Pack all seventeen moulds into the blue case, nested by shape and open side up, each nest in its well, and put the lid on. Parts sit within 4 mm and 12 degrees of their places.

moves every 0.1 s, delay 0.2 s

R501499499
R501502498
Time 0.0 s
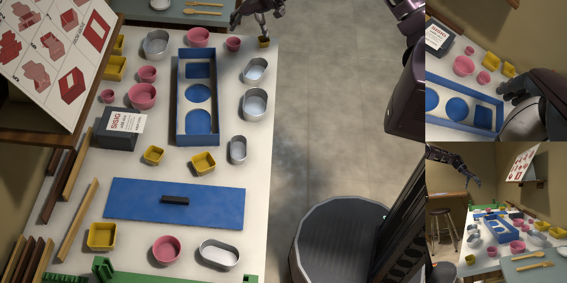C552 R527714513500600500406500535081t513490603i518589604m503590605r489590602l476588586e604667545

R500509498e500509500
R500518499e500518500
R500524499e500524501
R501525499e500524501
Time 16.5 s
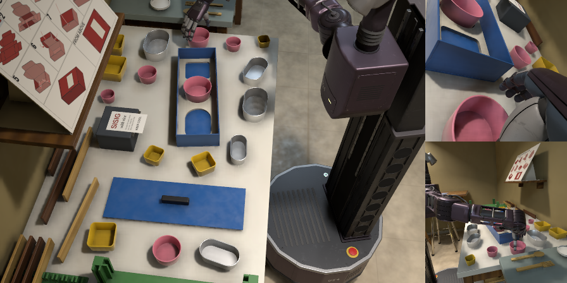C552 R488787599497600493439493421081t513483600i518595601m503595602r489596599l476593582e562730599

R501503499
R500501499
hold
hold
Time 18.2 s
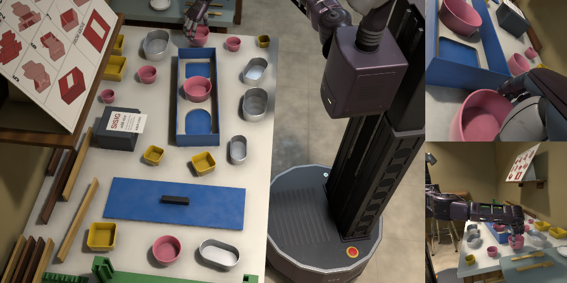C552 R489778592497600494441493420081t514492604i518586605m503585605r489582602l477579590e565727600

R501483460500497500500
R501492454500497500500
R501497448500497500500
R501499446500497500500
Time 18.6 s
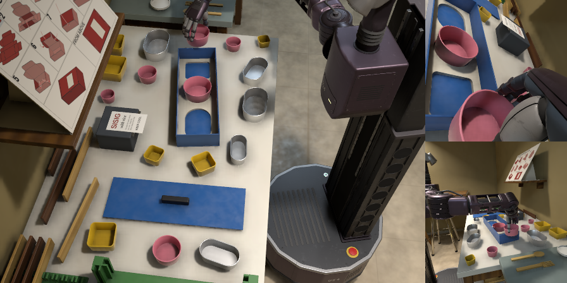C552 R489770576497600494444494418081t513491604i518586605m503585605r489582602l477578590e567725601

R501501445500496500500
R501502446500496500500e484500494
R501503447500496500500e482499493
R501503452500497500500
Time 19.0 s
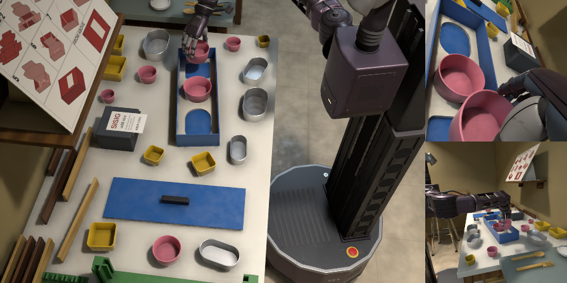C552 R489770553498600495448494415081t513491604i518586605m503585605r489582602l477578590e562726599

R501503457500497500500
R501502465500498500500
R501502473500498500500i499486503r501496500
R502501482
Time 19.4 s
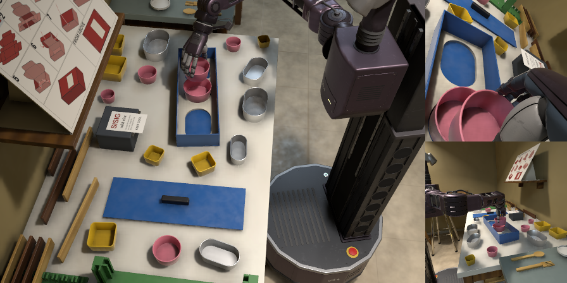C552 R489772535498600495451495413081t513491604i518586605m503585605r489582602l477578590e554727595

R501500489
hold
hold
R501499499
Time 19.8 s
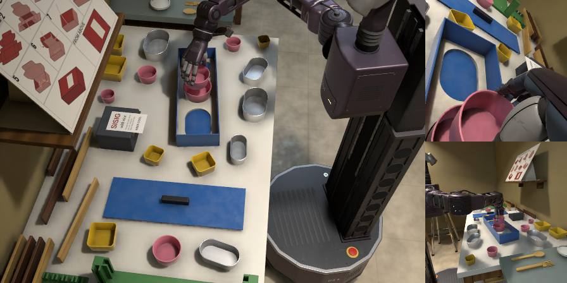C552 R489772530499600495453495412081t513492604i518586605m503585605r489583602l477578590e551727593

hold
R501500499
R501502500499500499500
R501504500498500498500
R501510500498500497500
R501515500498500497500t498529503r501495501
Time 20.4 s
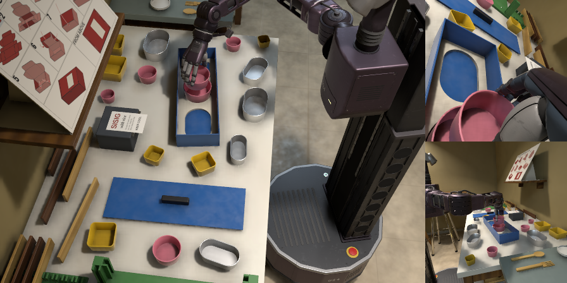C552 R489773530500600494453494412081t513492604i518586605m503585605r489583602l477578590e551727594

R501517500
R501516499499500499500
R501513499
R501510499
